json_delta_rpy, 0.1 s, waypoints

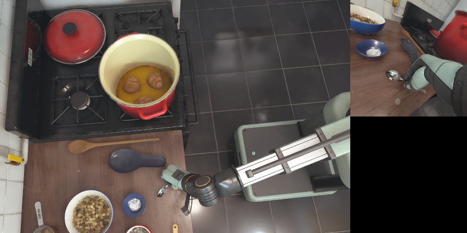R 745 114 11, 11 11 -99, 68 -73 0, 2, tips 15 38 125, 24 54 126, 6 56 125, -10 41 59. Camera 739 177 1059, -4 -29 -96, -100 10 1

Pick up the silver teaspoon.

{"arm": {"position": {"x": -7.8, "y": 9.4, "z": 0.7}, "rotation": {"roll": 0.0, "pitch": 0.0, "yaw": -10.5}, "grip": 0.00, "thumb": {"thumb_x": 1.1, "thumb_y": 9.4, "thumb_z": -2.9}, "index": {"index_x": -1.0, "index_y": -4.6, "index_z": -1.5}, "middle": {"middle_x": -0.3, "middle_y": -2.2, "middle_z": -1.4}, "ring": {"ring_x": 0.0, "ring_y": 0.5, "ring_z": -0.4}}}
